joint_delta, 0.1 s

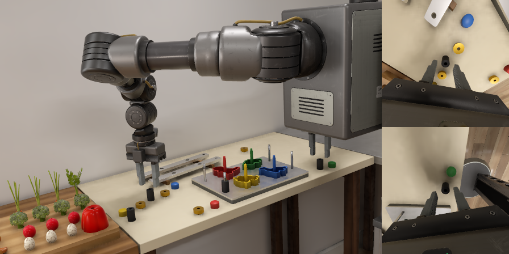R joints 96 21 -126 136 -61 -19 93, 337 -188 898, 0 0 -100, -97 -26 0, 40. L joints 95 46 -120 99 -63 0 -98, 507 367 899, 1 0 -100, -87 -50 0, 40. Torso joints 791. Base. Camera -558 850 1347, 83 -50 -24, -53 -84 -8

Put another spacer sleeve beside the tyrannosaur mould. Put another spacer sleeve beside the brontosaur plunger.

R494500498496501495497500 L495499500498504497499500
